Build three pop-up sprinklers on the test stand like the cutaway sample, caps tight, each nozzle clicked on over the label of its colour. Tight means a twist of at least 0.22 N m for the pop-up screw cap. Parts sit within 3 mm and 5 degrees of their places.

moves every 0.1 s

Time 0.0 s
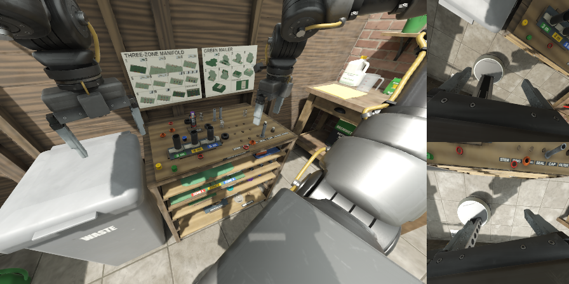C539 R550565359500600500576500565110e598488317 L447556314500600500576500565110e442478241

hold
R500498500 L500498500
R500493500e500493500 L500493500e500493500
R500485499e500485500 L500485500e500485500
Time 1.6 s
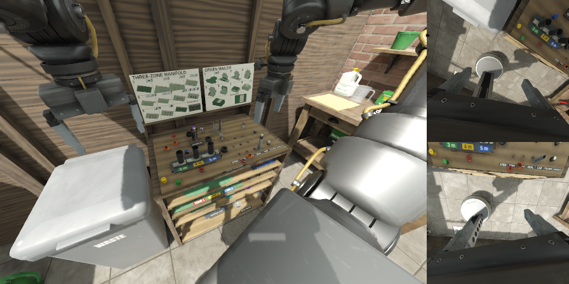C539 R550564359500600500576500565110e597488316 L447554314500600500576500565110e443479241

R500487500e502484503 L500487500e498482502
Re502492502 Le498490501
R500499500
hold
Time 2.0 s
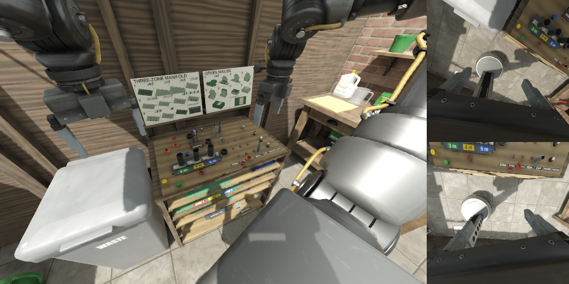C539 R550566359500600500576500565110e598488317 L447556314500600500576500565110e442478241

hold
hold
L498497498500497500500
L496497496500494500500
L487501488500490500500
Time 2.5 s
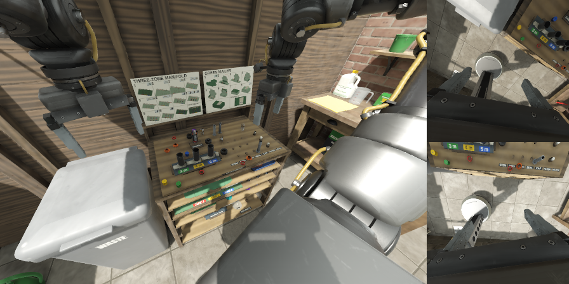C539 R550565359500600500576500565110e598488317 L446555313500600500573500568110e441478240

L477507479500487500500
L468511470500486500500
L461515464500486500500e460495476
L459516462500487500500e450501476
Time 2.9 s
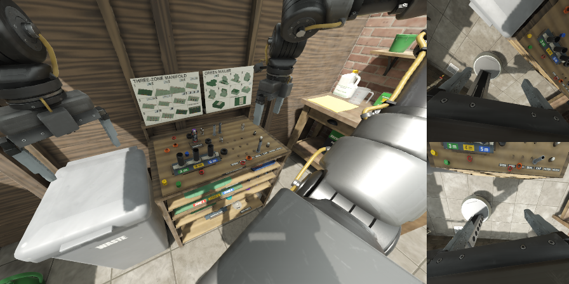C539 R550565359500600500576500565110e598488317 L434560302500600500558500582110e429475232

L459516462500489500500e447506475
L460516462500490500500e449510474
L461516463500490500500e454511473
L460516462499490500500e455514472
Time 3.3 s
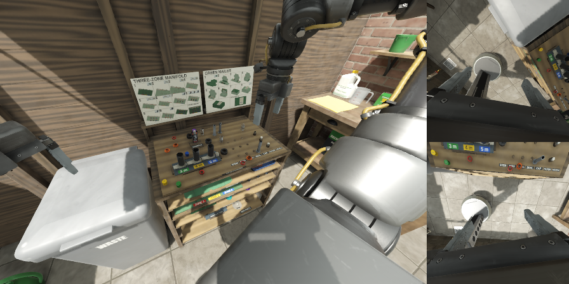C539 R550565359500600500576500565110e598488317 L416567286501600501544499590110e407479221

L460515462499490501500e460515471
L460515463500490501500e461519469
L460516463500490500500e460523468
L460517463499490500500e463524468
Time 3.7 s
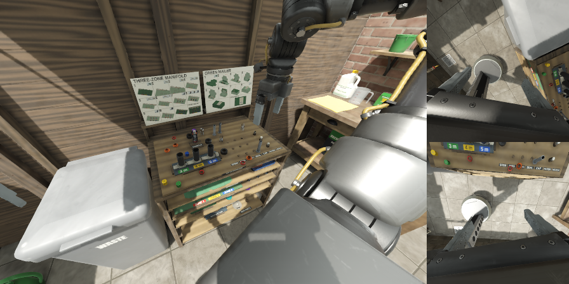C539 R550565359500600500576500565110e598488317 L399573270500600501530499595110e389487207

L460518463499490500500
L460519463500489501500
L462520464500488501500e475526467
L465523467499486500500e476529471
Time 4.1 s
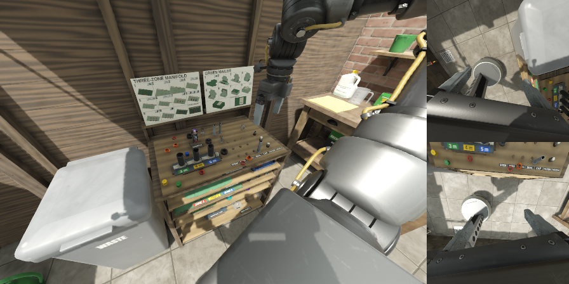C539 R550565359500600500576500565110e598488317 L382582254500600501514499599110e377497193

L469525472499485500500
L479522482500487501500
L490517491500490501500
L498509497
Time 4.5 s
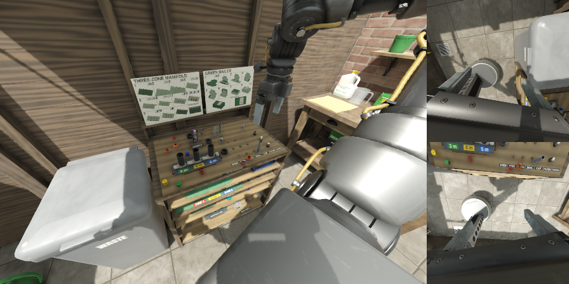C539 R550565359500600500576500565110e599488317 L373591246500600500495500600110e371506185

L501502500500498500500
L501499500
hold
hold
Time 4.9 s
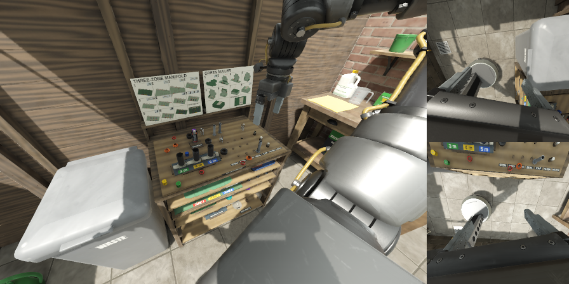C539 R550565359500600500576500565110e598488317 L372592245500600500494500600110e370507185

hold
hold
R502500501500500501500
R503501501500501502500
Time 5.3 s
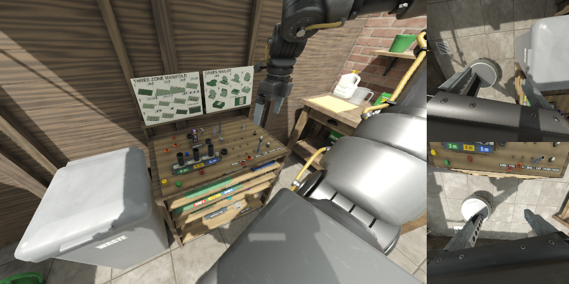C539 R550565359500600500576500565110e598488317 L373592245500600500494500600110e370507185

R505503501500502503500 L500500500
R507505502499502505500e513509498
R508507503499502506500e517511497
R509509504499503508500e520515498
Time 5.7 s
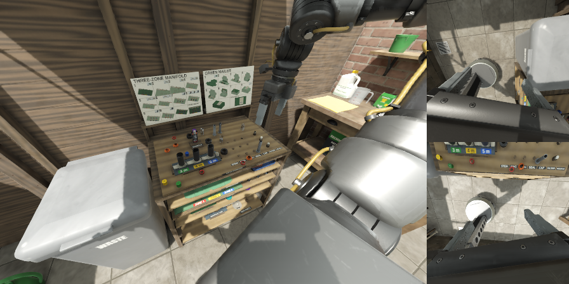C539 R553567360493600499578506563110e604492316 L372592245500600500494500600110e370507185

R509511504499503509500e523520498
R509513504499503510500e525524499
R507516504498503511500e525528500
R505519505498502512500e525531501
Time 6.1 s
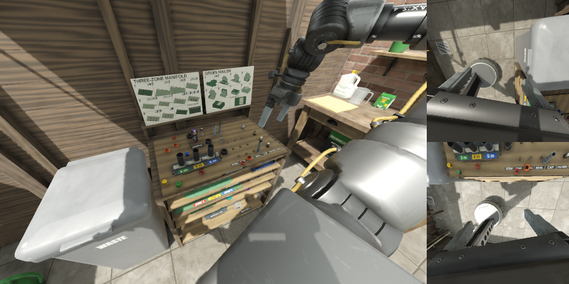C539 R556573362478597498578519559110e615502315 L372592245500600500494500600110e370507185

R502523505497502513500e524535502
R497524505497501514500e523539505
R492527504497500514500e520543508
R487528504497499514500e516544511
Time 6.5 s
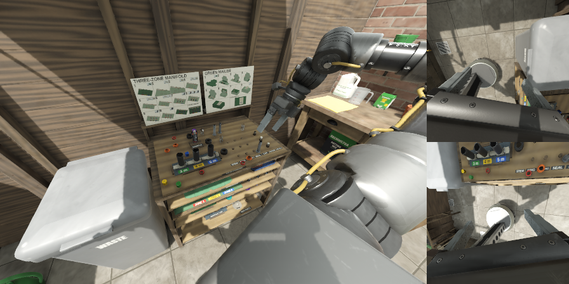C539 R555583364458591494573537557110e624519317 L372592245500600500494500600110e370507185

R480529504497497515500e511546514
R473528504497496515500e506546517
R467527503497495514500e500546521
R461524501498493513500e494543524
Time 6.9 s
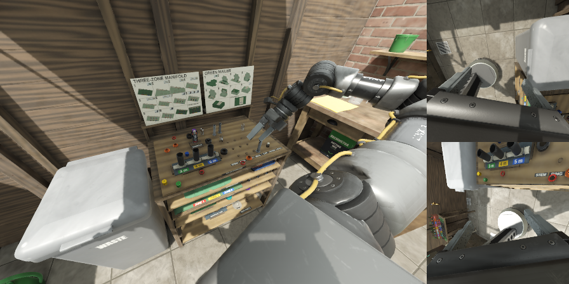C539 R545595365440579487560555558110e627538325 L372592245500600500494500600110e370507185

R454522499499492512500e489541527
R451519498499491511500e483537530
R448515497500489510500e476529532
R447511495501488509500
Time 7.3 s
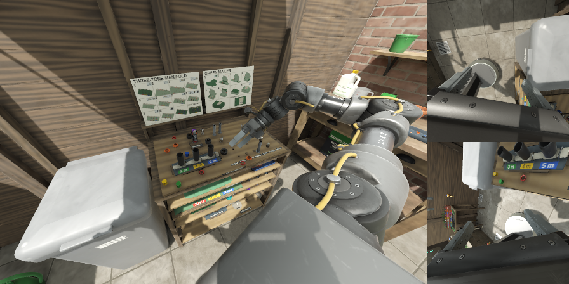C539 R524604365430568477541564565110e620554337 L372592245500600500494500600110e370507185

R446508493502488507500e468516532 Le500500500
R447504492504488505500e465508531
R446500491506487504500e460501532
R450500491507487503500e461493530
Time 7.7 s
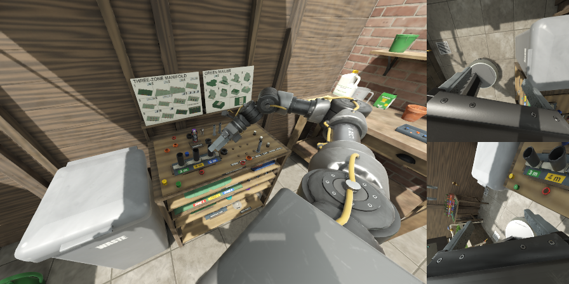C539 R501606362430564467523563574110e604559351 L372592245500600500494500600110e370507185

R457499492508488501500e462486524
R462497495510490500500e464479520
R466498498512491500500e465476516
R470499504515493499500e468474513
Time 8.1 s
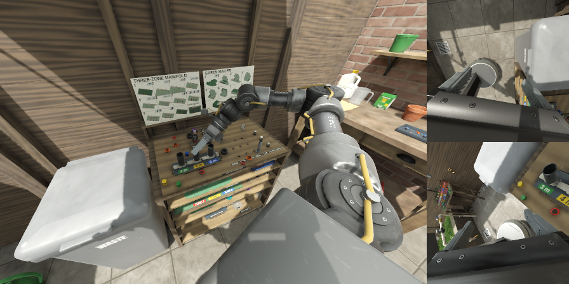C539 R484605360435568465509552585110e589550360 L372592245500600500494500600110e370506185

R477502509516493496500e467470510
R489506514517493491500e466465506
R504507519517492484500e465462503
R517503521515493478500e465462500
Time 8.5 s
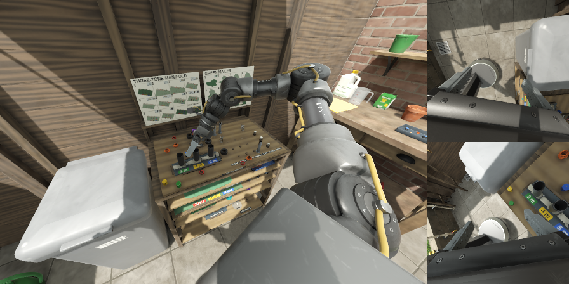C539 R479608366449583477504529596110e574536363 L372592245500600500494500600110e370507185

R524497520513494477500e467464497
R527491519511495478500
R526487518510497480500
R524485516509499483500
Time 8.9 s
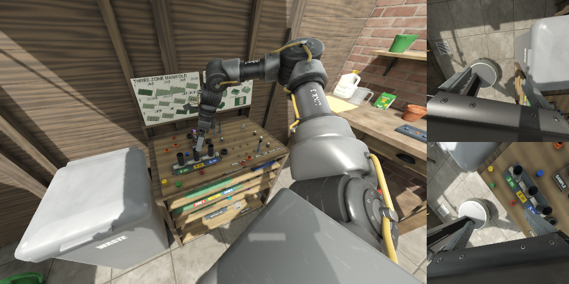C539 R490604374479597490503511599110e562522362 L372592245500600500494500600110e370507185

R520484512507499486500
R518485509505499488500
R514487507504500490500
R510490505503501493500
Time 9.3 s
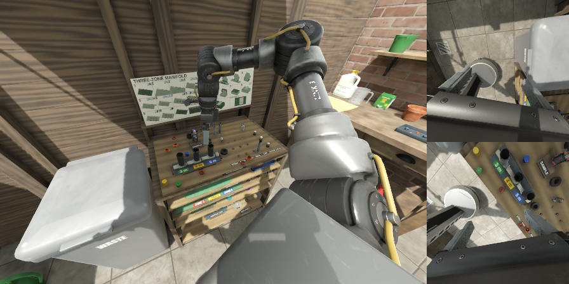C539 R497598379496600498503502600110e556515359 L372592245500600500494500600110e370507185

R505495503502501496500
R502498501
hold
hold
B500500498
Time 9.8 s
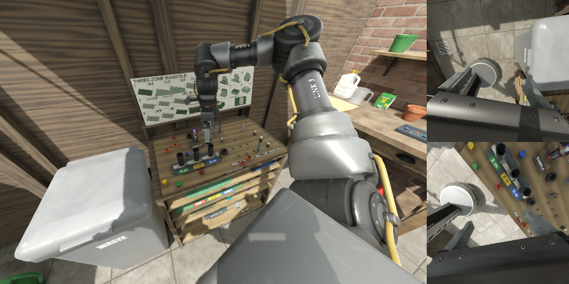C539 R498597379500600500504500600110e555513358 L372592245500600500494500600110e370507185

B500500490
B500500478
R502500501 L501500501 B500500465
L502499502 B500500453
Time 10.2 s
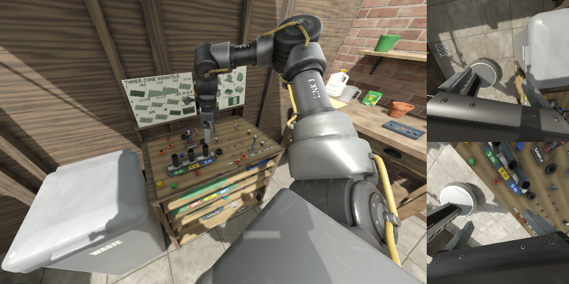C539 R499596380500600500504500600110e555513359 L373592246500600501494499600110e371507186

B500500444
R502500500 L501499502 B500500435
R502500500 L501500501 B500500430
B500500425
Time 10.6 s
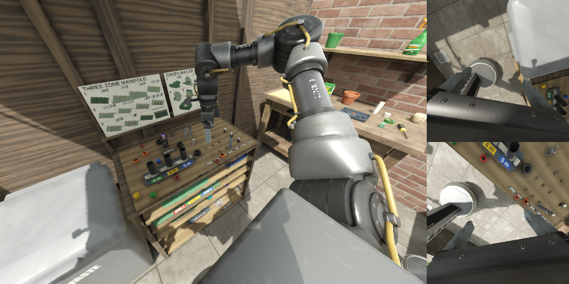C539 R499597379500600500504500600110e555513358 L373592246500600500494500600110e370507185

B500500422
B500500423
B500500424
B500500428
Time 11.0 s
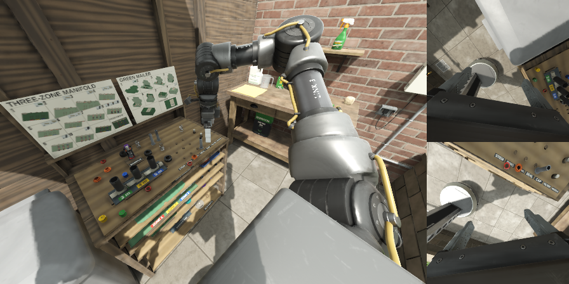C539 R499597380500600500504500600110e555513358 L373592246500600500494500600110e370507185

B500500434
B500500442
B500500452
R499499499 B500500462
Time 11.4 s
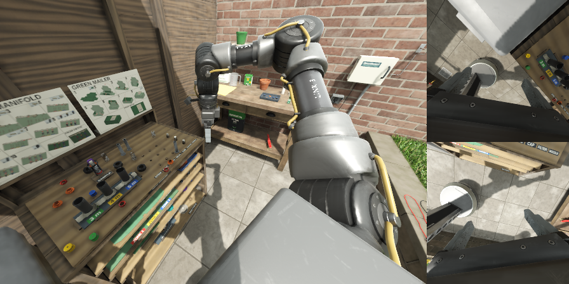C539 R499597380500600500504500600110e555513358 L373592246500600500494500600110e370507185

R498499499 L499500498 B500500474
B500500486
R498500499 L499500498 B503500496
B511500500
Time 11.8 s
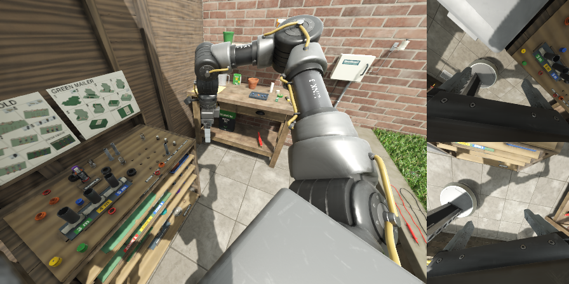C539 R498597380500600500504500600110e555513358 L372592246500600500494500600110e370507185

R498500500 B522500501
B533500501
B543500501
B552500500
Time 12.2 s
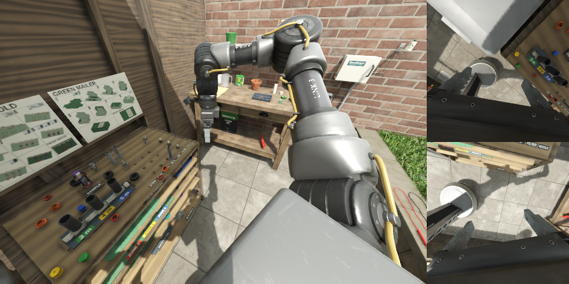C539 R498596380500600500504500600110e554513359 L372592246500600501494499600110e370507186

B559500500
B563500500
B565500500
B565500500
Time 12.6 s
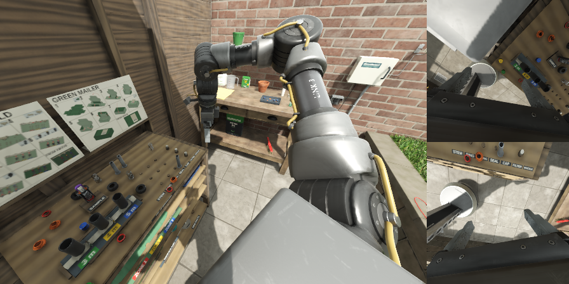C539 R498597380500600500504500600110e555513358 L373592245500600500494500600110e370507185

B564500500
L500500500 B559500500
B553500500
B544500500
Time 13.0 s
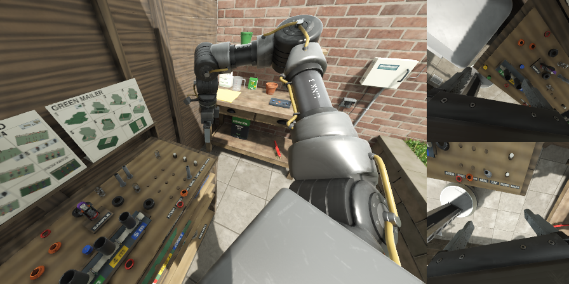C540 R499597379500600500504500600110e556513357 L373592245500600500494500600110e371507184

B535500500
B524500500
B512500500
B503500503
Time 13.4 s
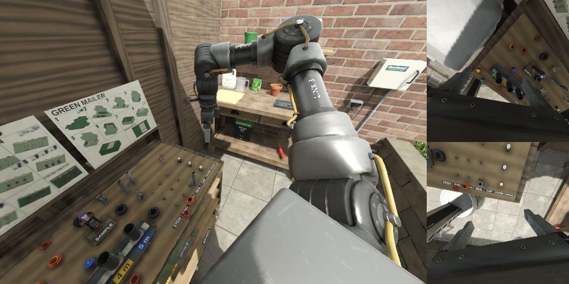C540 R499597379500600500504500600110e556513357 L373592245501600500494500600110e371507184

B499500512
B499500524
L499500498 B500500537
R496500500 B500500547
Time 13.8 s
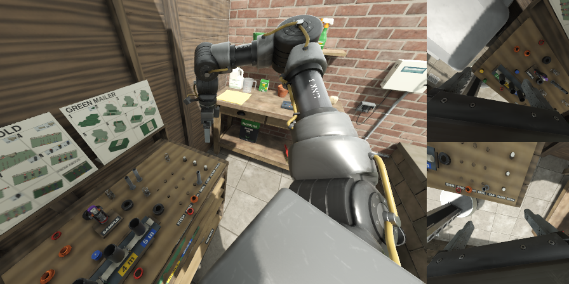C539 R498596380499600500504500600110e554513359 L372592245500600500494500600110e369507185

B500500557
R498500499 B500500563
R500499498500499500500 L501499497 B500500570
B500500574
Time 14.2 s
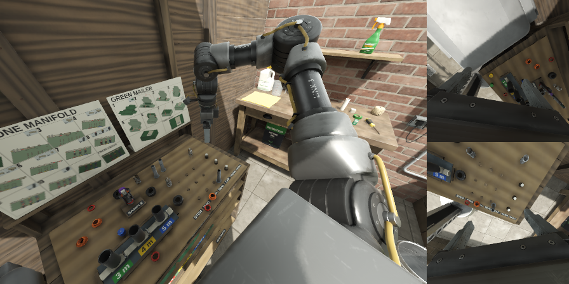C539 R498597379500600500504500600110e555513358 L372592245500600500494500600110e370507185

B500500578
R499500500 B500500577
B500500577
B500500572
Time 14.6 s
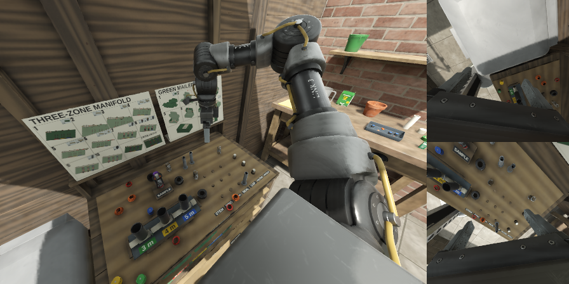C539 R498597379500600500503500600110e555513358 L372592245500600500494500600110e371507184

B500500568
B500500560
B500500553
L501500501 B500500543
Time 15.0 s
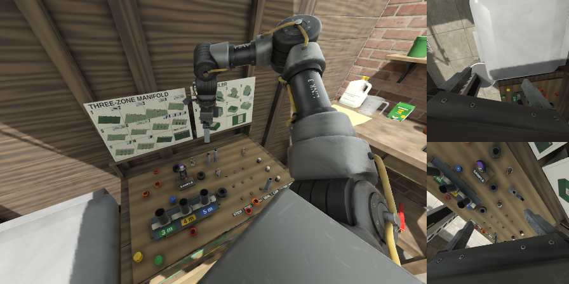C539 R498596379500600500503500600110e554513359 L372592245500600500494500600110e370507185

R502500501 B500500532
L501500501 B500500519
B500500508
R503501501500501500500 L501499502
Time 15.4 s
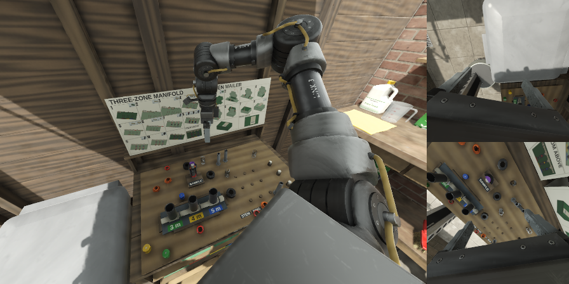C539 R498596380500600500503500600110e555513359 L373592245500600501494500600110e370507185

L501499502
hold
hold
R499499499
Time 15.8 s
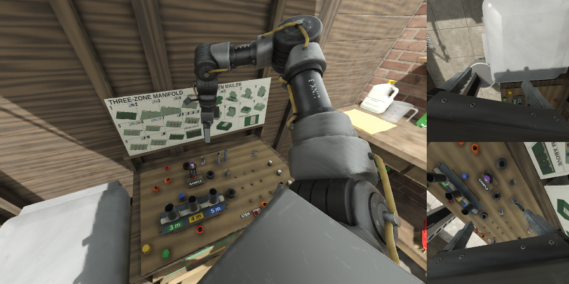C539 R498597380500600500504500600110e555513358 L372592245500600500494500600110e370507185

hold
hold
hold
hold
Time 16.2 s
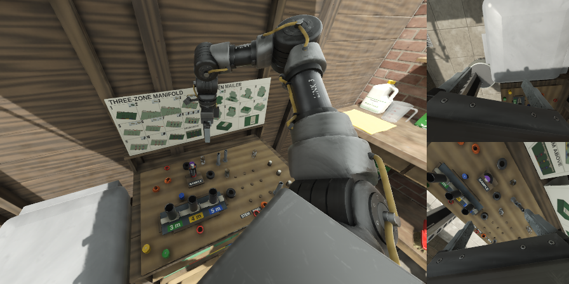C539 R498597380500600500504500600110e555513358 L372592245500600500494500600110e370507185

hold
hold
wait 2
R499500500500502501460
R497500500500506502460
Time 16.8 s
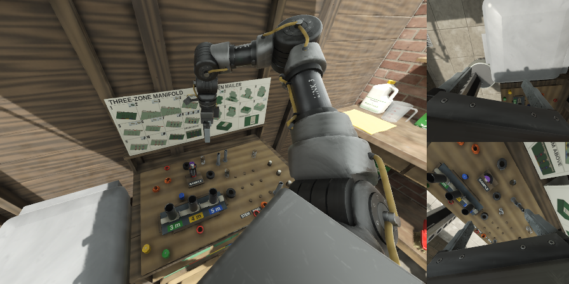C539 R498597380500600500505500600109e555513358 L372592245500600500494500600110e370507185

R490506501500510504460
R482514503501514505460
R471525506501516506466
R462532507502516507500
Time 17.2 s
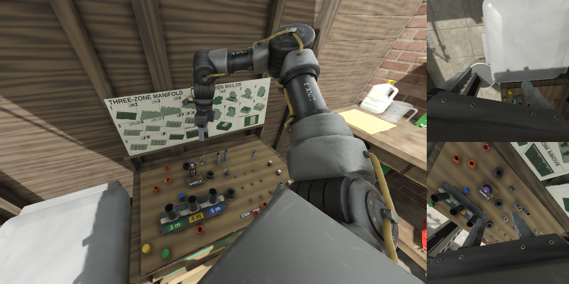C539 R490602381493600502524500597051e552518361 L372592245500600500494500600110e370507185

R458535508502515506500
R456535508502515506500
R455534507503514506500e464522505
R456533507503513505500e462522502
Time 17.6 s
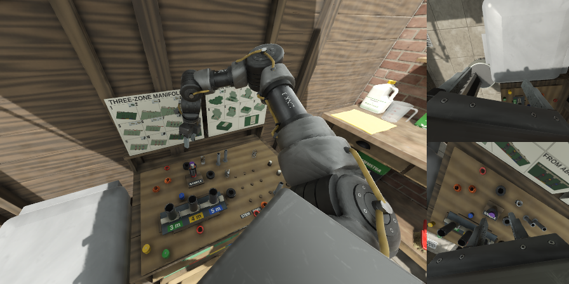C539 R473617384486599507544500590046e539528364 L372592245500600500494500600110e370507185

R455534508503513505500e460525500
R455535509503513505500
R457535509504513505500
R458536508504513505500
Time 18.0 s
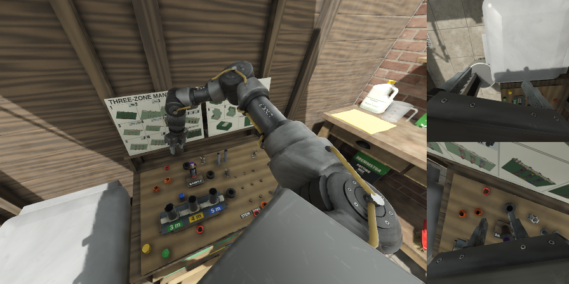C539 R454632388482597514561500579046e522540364 L372592245500600500494500600110e370507185

R460537507504514505500
R462540507505515505500
R467542507505515504500
R473543506505515504500
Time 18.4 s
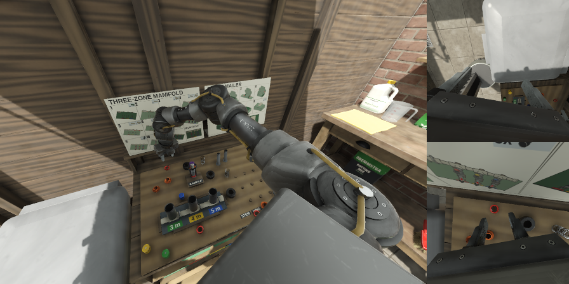C539 R438649391480595524577500564046e505556359 L372592245500600500494500600110e370507185

R484535504505513504500
R493525503504510503500e492528493
R499512502
R501505500
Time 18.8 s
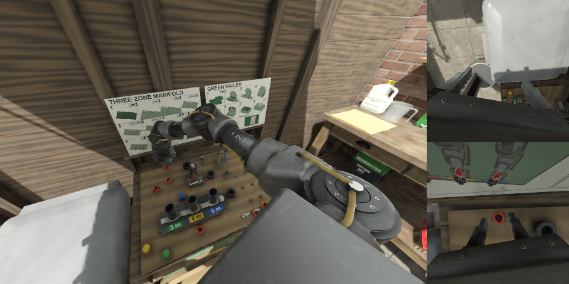C539 R434660393481593531585500552046e500568355 L372592245500600500494500600110e370507185

R500500500501500500500
hold
hold
R499509500
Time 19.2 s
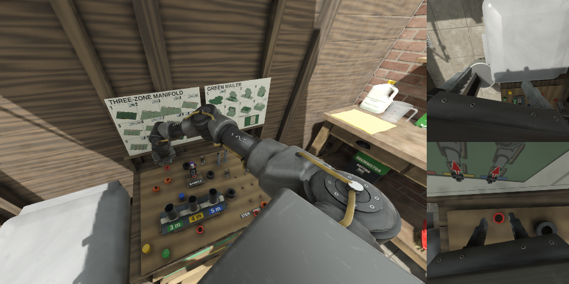C539 R434660393481593532585500552046e500568355 L373592245500600500494500600110e370507185

R498519501
R499523501
R499520500
R500513500
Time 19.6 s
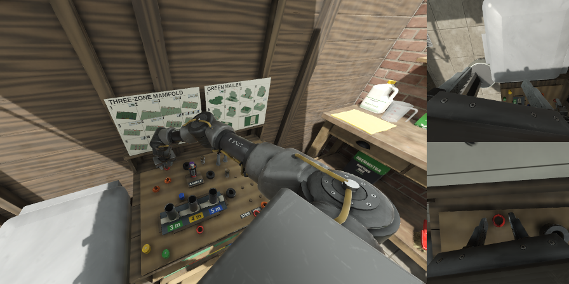C539 R433669393481593532585500552046e497574352 L372592245500600500494500600110e370507185

R500506500
hold
hold
R500499500500500500480
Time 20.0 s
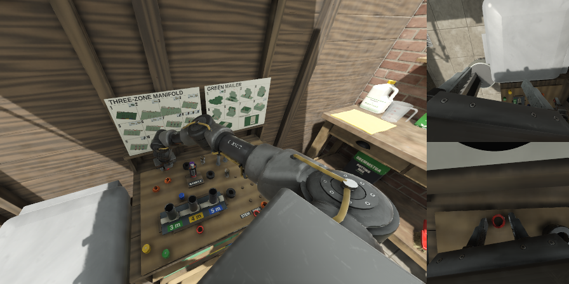C539 R433670393481593532585500552046e497576352 L372592245500600500494500600110e370507185

hold
hold
hold
hold
R500497499500500500495
